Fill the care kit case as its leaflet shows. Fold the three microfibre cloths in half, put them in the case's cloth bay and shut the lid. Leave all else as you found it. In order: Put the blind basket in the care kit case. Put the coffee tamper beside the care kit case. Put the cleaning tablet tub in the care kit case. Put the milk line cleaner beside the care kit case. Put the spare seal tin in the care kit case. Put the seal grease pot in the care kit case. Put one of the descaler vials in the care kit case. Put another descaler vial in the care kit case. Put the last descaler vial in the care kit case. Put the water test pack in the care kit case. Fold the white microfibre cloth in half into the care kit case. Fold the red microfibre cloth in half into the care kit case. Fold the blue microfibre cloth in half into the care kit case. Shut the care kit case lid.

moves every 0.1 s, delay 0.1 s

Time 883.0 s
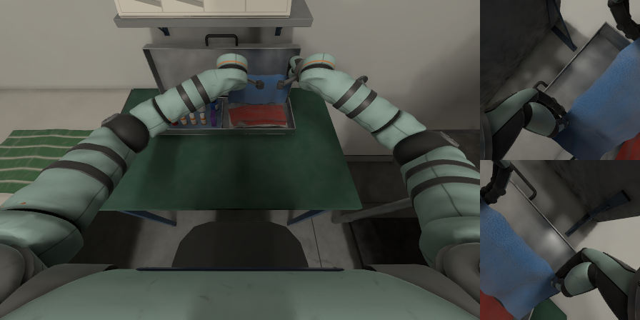C562 R547593385500591540500460591000t514537602i514549605m504546604e599573293 L501593385499591540500540409000t514463602i518454604m503451605e438572305 E500554

R499505512 L499505511
R499507507 L499507507i498515494
R500506504e496499503 L499507505
R500505503 L499505503i498515493
Li500515493m501508497
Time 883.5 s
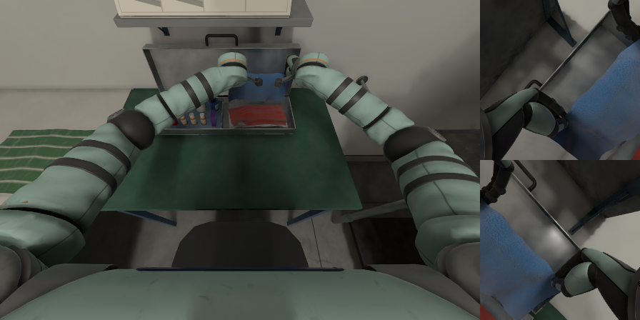C562 R547597391500591541500459591000t514537602i514549605m504546604e595573295 L501597392499591541500541409000t513463603i517454605m502451605e442571305 E500554

R499499499 Lt504479490
Li502516493
Lt502479489m501509496
L499499499t501479489
Lm501506497
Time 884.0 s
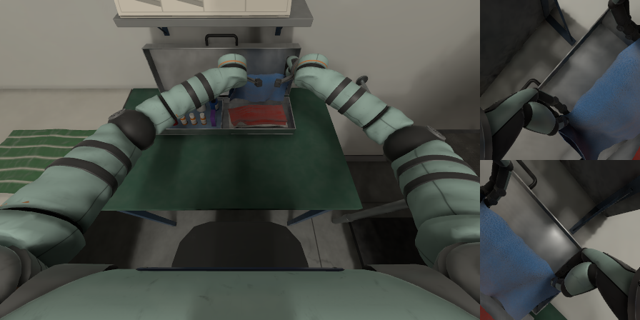C562 R547598392500591541500459591000t514537602i514549605m504546604e595573295 L501598392500591541500541409000t515461602i524455604m503455604e442571305 E500554

Lt501480490i492513494
hold
hold
Li497517492
Li499519491
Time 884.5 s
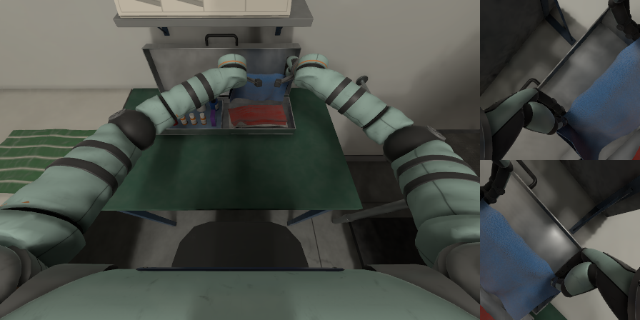C562 R547598392500591541500459591000t514537602i514549605m504546604e595573295 L500598392500591541500541409000t512459602i518452606m503454604e442571305 E500554

Lt503481489m501507497
hold
hold
hold
hold
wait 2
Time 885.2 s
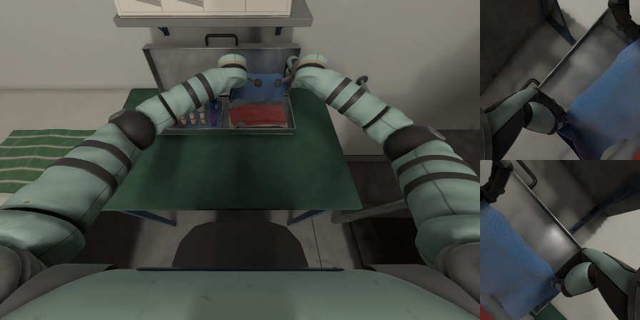C562 R547598392500591541500459591000t514537602i514549605m504546604e595573295 L501598392500591541500541409000t512459602i517451606m503455604e442571305 E500554

hold
hold
hold
hold
R499501499 L499501499
R499504500 L499504499
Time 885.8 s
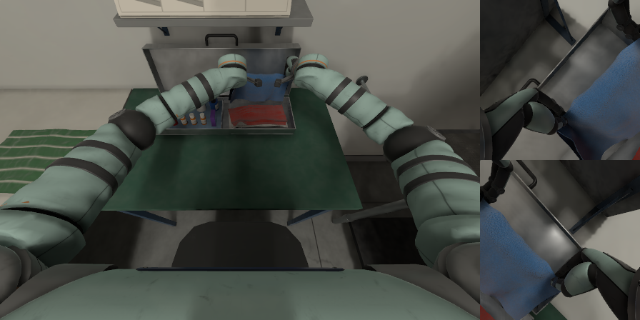C562 R547598392500591541500459591000t514537602i514549605m504546604e595573295 L500598392500591541500541409000t512459602i517451606m503455604e442571305 E500554

R499508500499500500500 L499507499499500500500
R499510498498500500500 L499509498498500500500
R499509494497500500500 L499509494497500500500
R499507489496500500500 L499508489496500500500
R499505485497500500500 L499506485496500499500
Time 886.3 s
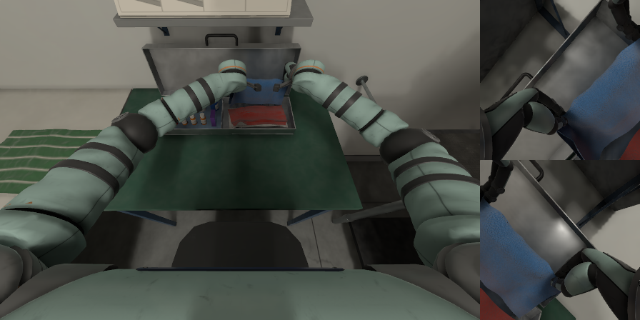C562 R546604390500593536500464593000t514537602i514549605m504546604e595575294 L500604390499593537500537407000t512459602i517451606m503454604e442573304 E500554

R500505484497500500500 L499505483497500500500
R499506484497500500500 L500506484498500500500e495504498
R499507485 L500508486498500500500
R500509487498500500500 L499509487498500500500
R500510487 L499509487498500500500
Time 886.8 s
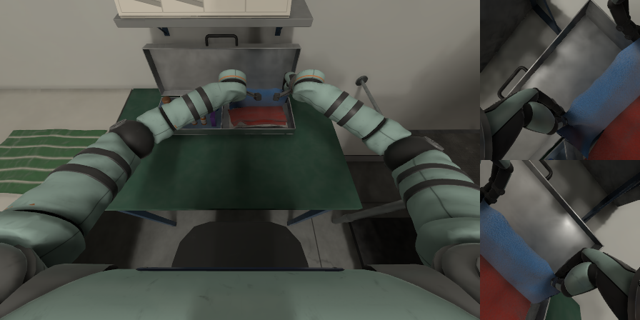C562 R546609382500595532500468595000t514537602i514549605m504546604e598578291 L500609383500595533500533405000t512459602i517451606m503454604e439578303 E500554

R499510487498500500500 L499510487497500500500
R499510487498500500500 L500510487
R499510487498500499500 L499510487498500500500
R500510488498500499500 L499510487498500500500
R499510487498500500500e503502496 L499510487498500500500
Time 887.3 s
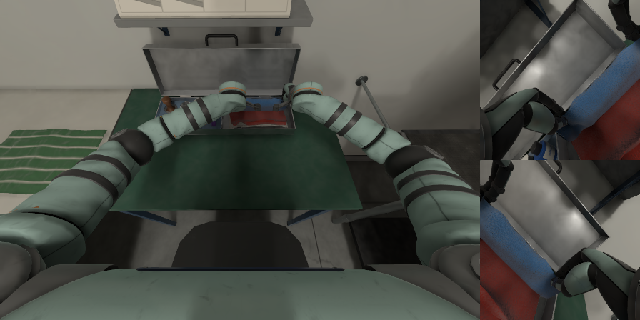C562 R546615376500596529500471596000t514537602i514549605m504546604e600582288 L500615376500596529500529404000t512459602i517451606m503454604e437582300 E500554

R499510487498500500500 L500510487498500500500
R500510488498500500500 L500510488498500500500
R500510488498500500500 L500510487498500500500
R500509487497500500500 L499510487497500500500
R500509487497500500500 L499509487497500500500
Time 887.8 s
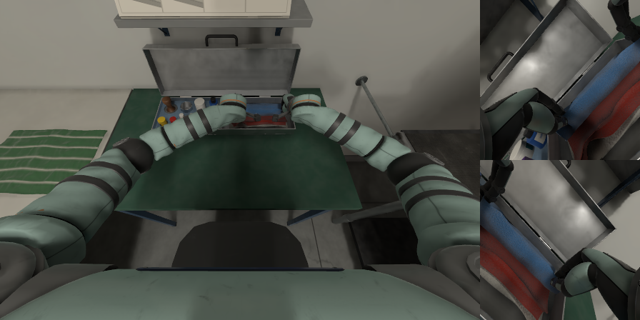C562 R546622369500597525500475597000t514537602i514549605m504546604e602584285 L500622369500597525500525403000t512459602i517451606m503454604e435587297 E500554

R499507488497500500500 L500507488497500500500
R499505489497500500500 L499505489497500500500
R500502491497500500500 L499502491498500500500
R500500493 L499500493498500500500
hold
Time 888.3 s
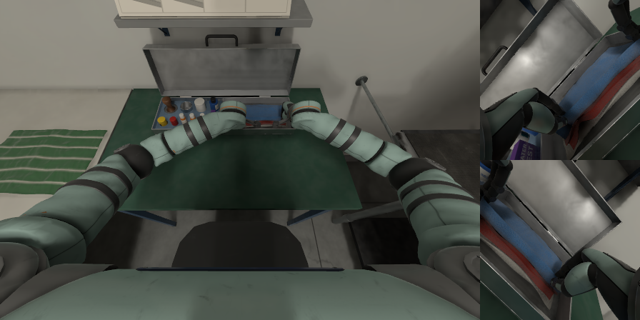C562 R547625364500598520500480598000t514537602i514549605m504546604e603586283 L500625364500598520500520402000t512459602i517451606m503454604e435590295 E500554

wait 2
Rt501517492m500495498 Lt503483491i500518492m501506497
Rt500507497i503490496m500499499 Lt502495497i500510496m501501499
Rt499494501i503498499m499503501 Lt501509502i501501499m501496501
Rt498490502i502502500m500505501 Lt501514502i502497499m501494501
Rt497489502i502503500m500505501 Lt500515502m501493501
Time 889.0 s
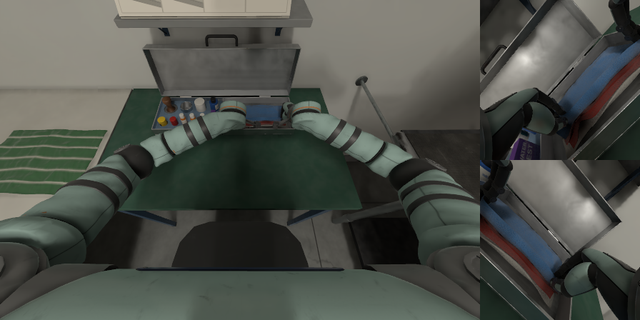C562 R546625364500598520500480598002t514533603i516548604m503549605e603586283 L500625364500598520500520402001t514465603i518451605m503452605e435590295 E500554

R499498499m500503501 Lt499513502i500497500m501495501
Rt499497500m500501500 Lt499504501
Lm500499500
Rt500498500i500503501m500503500 Lt500501500i500497500m500498500
Ri500503500m500503500 Li500498500
Li500498500
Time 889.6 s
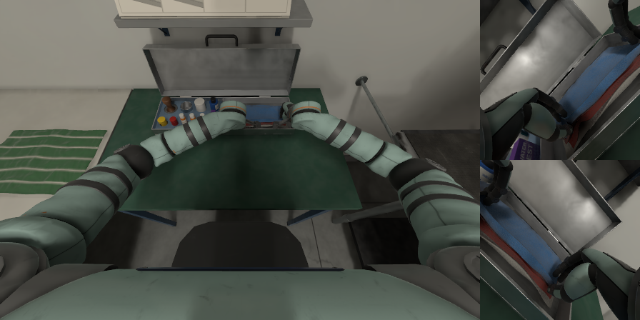C562 R546625364500598520500480598015t512525604i518554605m504554605e603586283 L500625364500598520500520402017t512476605i518446605m504446606e435590295 E500554

Ri500501500
Rt500498500i500502500m500502500 Lt500501500i500498500m500498500
R499498498 L500498498t500501500
R499498497t500498500i500502500 L500498497t500502500i500498500
R500498496 L499498496
R500498496 L499498495
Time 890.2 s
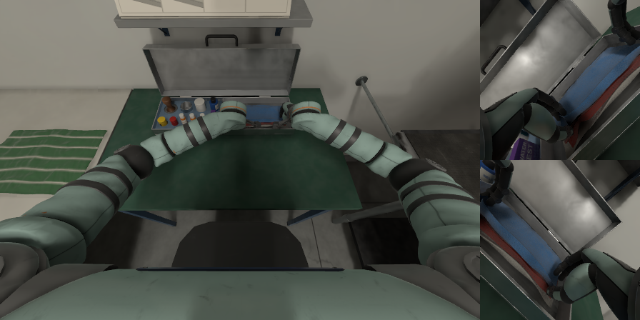C562 R546625363500598520500480598020t512523604i518556605m504556605e603586282 L500625364500598520500520402021t512477605i518444605m504444606e435590295 E500554

R499498495499500500500 L499498495e499498502
R499497494t500499500m500501500 L499497495499500500500m500499500
R500495495499500500500 L500495495498500500500
R500493495498500500500t501498500i500501500m500502500 L500493495t500501500i500498500m500498500
R500491495m500501500 L500490495499500500500
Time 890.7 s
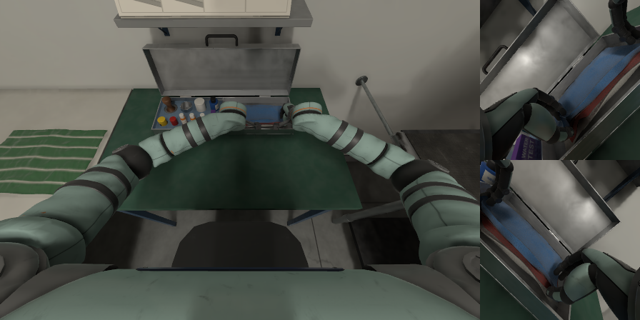C562 R546624361500598518500482598022t512522604i518557605m504557605e604585282 L500624361500598518500518402022t512478605i518443605m504443606e434590295 E500554

R499489495499500500500t500497500i500503500m500503500 L499489494t500503500i500497500m500497500
R499487494i500503500 L499488494499500500500
R499486494498500499500t500495500i500505500m500504500 L499487495498500500500t501505500i500496500m500496500
R499486494497500500500m500503500 L500486494497500500500
R500486494497500500500t500495500i500505500m500504500 L500486494497500500500t500504500i500496500m500496500
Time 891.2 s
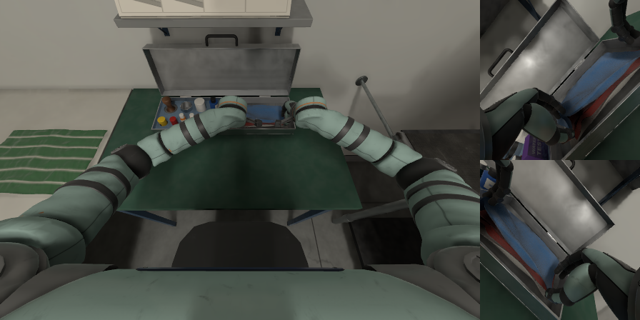C562 R546618358500599515500485599030t513518604i518561605m503561605e606583283 L500618359500599515500515401030t512482605i518439605m504439606e434589295 E500554

R500486494m500504500 L499486494498500500500t500504500i500497500m500497500
R499489495498500500500 L499489494499500500500
hold
Li500499500
hold
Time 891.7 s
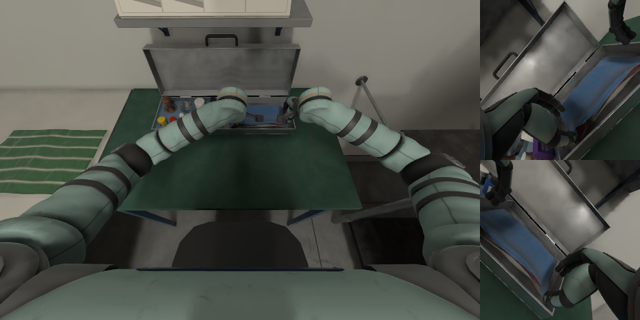C562 R546614356500599512500488599038t512514604i518565605m503565605e606581283 L500614357500599512500512401038t513486605i518436605m504435606e434589296 E500554

hold
hold
R499496496 L499494499501500500500
R498494493t500499500e502496501 L498490500503500500500t500499500i500501500m500501500
R498492491 L497487501505500500500
R497490488 L496483502506500500500t500498500i500502500m500502500
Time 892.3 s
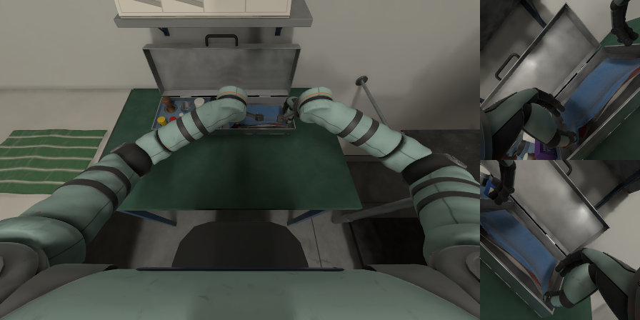C562 R546612355500599512500488599039t512514604i518565605m503566605e607579283 L500611357500599515500515401038t513486605i518435605m504436606e433588296 E500554

R496488485 L495478503508500500500t500495499i500503499m500502499e493493504
R495487482 L493475504510500500500t500498500i500502500e491491504
R494488480 L492473506512500500500t500494499i500503499m500503499e491492503
R493489478 L491472509513500500500t500499500i500501500m500501500e490491504
R492492476 L491472512513500500500t500496500i500502500m500501500e490489505
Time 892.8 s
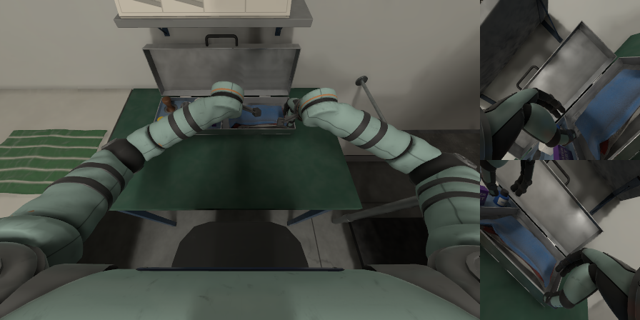C562 R544607347500599512500488599039t512513604i518565605m503566605e609579282 L497600360500595531500531405032t513483604i518438605m504438605e430586297 E500554

R491494476499500500500 L491472514514500500500t501491499i499505500m500503500e490488504
R491494478 L491472514514500500500t500501500i500499500m500500501e490488503
R491495479 L490473514514500500500t500495499i500503500m500503500e491488504
R492496481499500499500 L490475516514500500500t499504501i500499501m500500501e491488504
R494496485 L491478518513500500500i500501501m500501500e492489504
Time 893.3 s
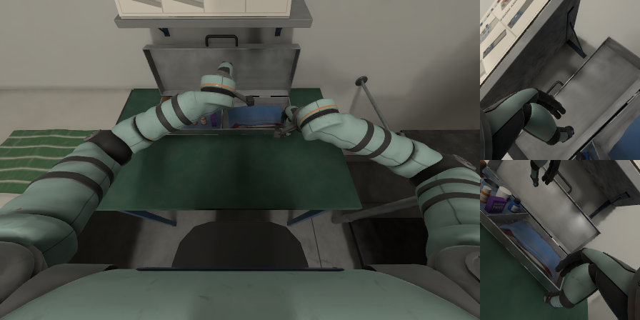C562 R539604334500599511500489599039t512513604i518565605m503566605e608580282 L492584370500583556500556417024t513477604i518441605m504441605e423578300 E500554

R495496489499500500500 L491480521514500500500e494488503
R496497491 L491482524514500500500t500501500i500501500m500501500e495489503
L492485525514500500500e498490504
L493488526513500500500e501492504
L495491528508500499500e505490506
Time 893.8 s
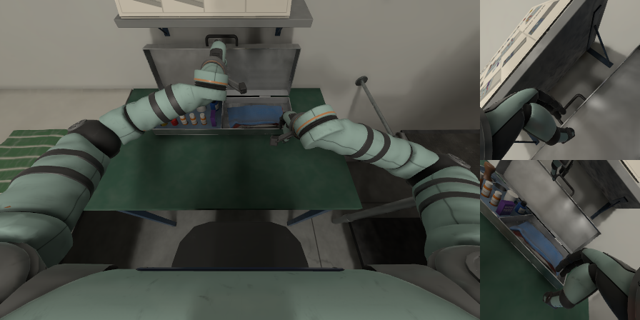C562 R537603329500599510500490599039t512513604i518565605m503566605e608580283 L488574384499566575500575434025t513480604i518442606m504442606e421572302 E500554

L497493529504500499500e509487507
L498496527
L498497524501500500500
L499498519
L499498515
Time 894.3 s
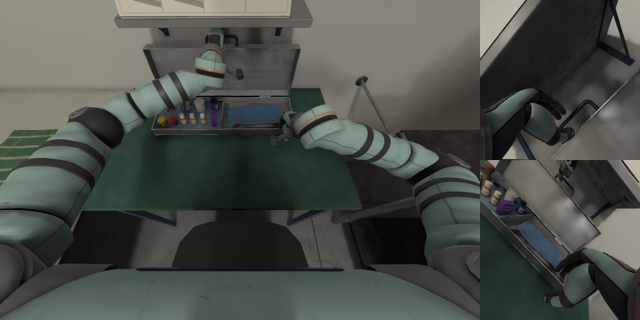C562 R537604329500599510500490599039t512513604i518565605m503566605e608580283 L486572399499561579500579439025t513480604i518442606m504442606e427567305 E500554

L500498511
L499498507
L499498503
hold
hold
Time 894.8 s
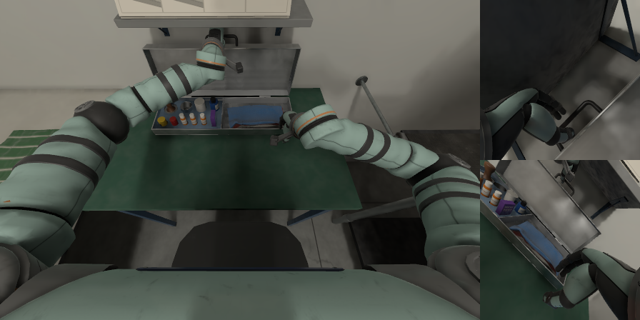C562 R537604329500599510500490599039t512513604i518565605m503566605e608580283 L486572404500561579500579439025t513480604i518442606m504442606e430566306 E500554

L500498501
L499498503
L499499506
L500499508
L500498509
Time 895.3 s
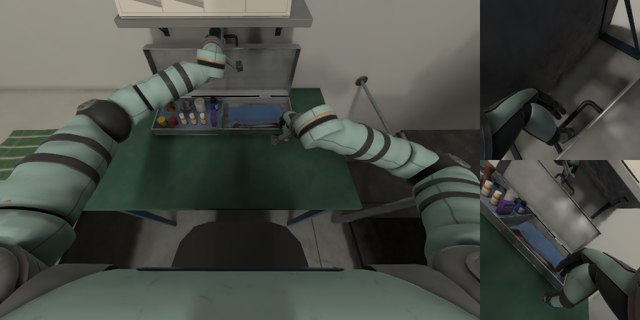C562 R537604329500599510500490599039t512513604i518565605m503566605e608580283 L486572408500561579500579439025t513480604i518442606m504442606e432565307 E500554

L499498509
L499499509
L499500509
L499499508
L500499507
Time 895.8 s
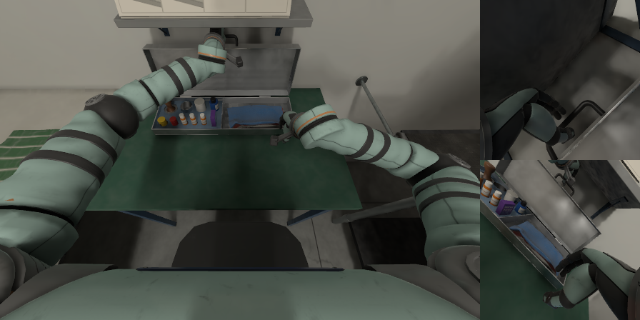C562 R537604329500599510500490599039t512513604i518565605m503566605e608580283 L486573413500561579500579439025t513480604i518442606m504442606e437563308 E500554

L499499505501500500500
L499499502
hold
L499498499
hold
hold
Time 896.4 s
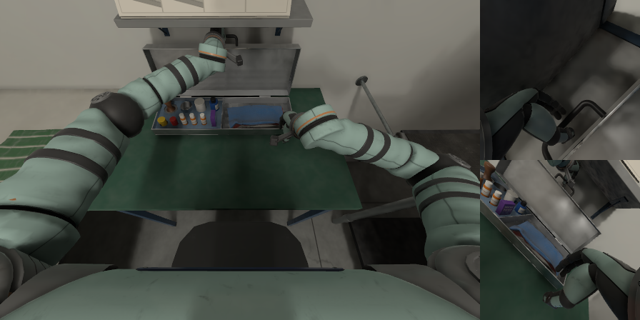C562 R537604329500599510500490599039t512513604i518565605m503566605e608580283 L486573416500560580500580440025t513480604i518442606m504442606e439562308 E500554

Lt500498500i500503500m500503500
L500499498t500496499i500504499m500502499
L500500497t501488497i500509498m500505498
L499500497t500496500i500505500m500505500e500497501
L499500497
L499499497t500506501i500502501m500503501
L499499497t500502501m500503500
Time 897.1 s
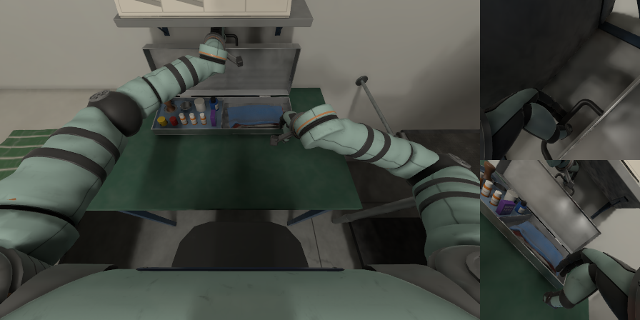C562 R537603329500599510500490599039t512513604i518565605m503566605e608580283 L486574415500560580500580440013t513474604i518449605m504448605e438562308 E500554

L499499497t501493498i500505498m500502499
L499499498t500498500i500502500m500502500
Lt500496500m500502500
Lt499498501i500498501
Lm500504500
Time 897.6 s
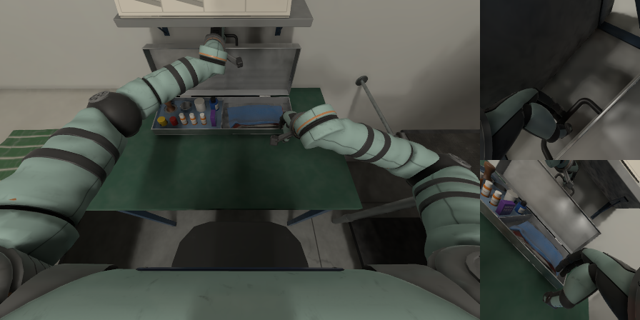C562 R537603329500599510500490599039t512513604i518565605m503566605e608580282 L486574415500561580500580439009t513473604i518451605m504451605e438562308 E500554

Lt500496500m500505500
Lt500495500m500501500
Lt500495500
Lt501491497i500507498m500504498
Lt502483492i499514495m500508496
L499498498t503476487i499518492m500511494
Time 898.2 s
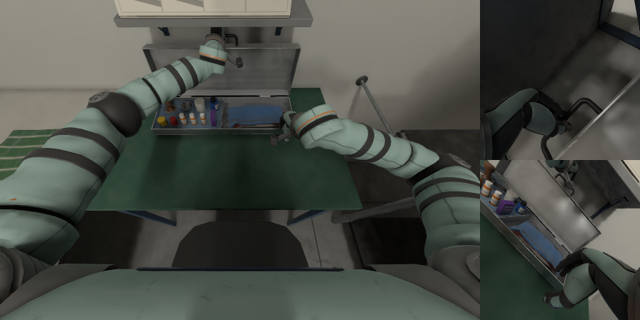C562 R537603329500599510500490599039t512513604i518565605m503566605e608580282 L486574415500561580500580439003t513468605i518452605m504453606e438562308 E500554

Lt503477488i499515493
Lm500508497
Lm501504499
hold
Lt502479490
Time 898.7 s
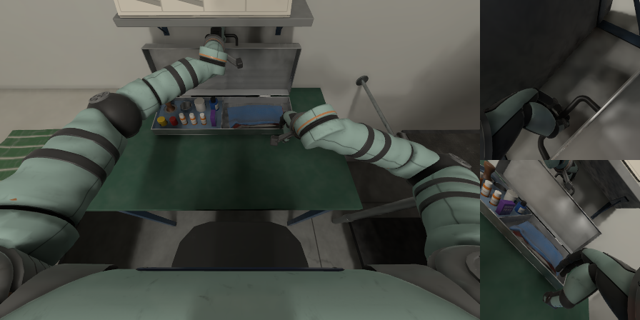C562 R537603329500599510500490599039t512513604i518565605m503566605e608580282 L486575414500561580500580439000t513464602i520458603m504460603e438562307 E500554

hold
hold
L500497496
L500498495501500500500
L500498492i497511494m500505497
L500497489502500500500
